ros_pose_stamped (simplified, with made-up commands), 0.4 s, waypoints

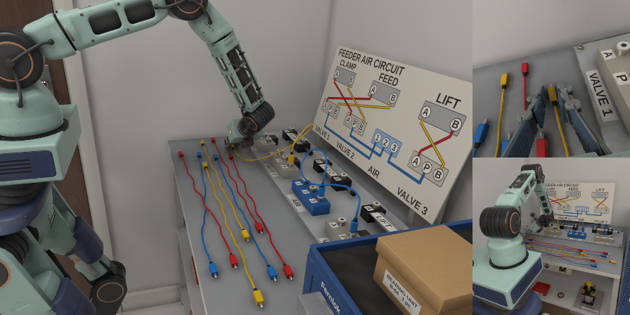R 548 306 23, -6 79 -61, 100 7 -1, 20. Base. Camera 272 -794 504, 23 87 -43, 97 -25 2
pose: {position: {x: 0.5482, y: 0.3058, z: 0.0225}, orientation: {x: -0.613, y: -0.657, z: -0.297, w: 0.323}}
gripper: {position: 0.0201}
base: {forward: 0.0000, left: 0.0000, turn_left: 0.000}

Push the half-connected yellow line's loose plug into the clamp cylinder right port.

pose: {position: {x: 0.5484, y: 0.3057, z: 0.0215}, orientation: {x: -0.613, y: -0.657, z: -0.297, w: 0.323}}
gripper: {position: 0.0000}
base: {forward: -0.0001, left: -0.0002, turn_left: 0.000}
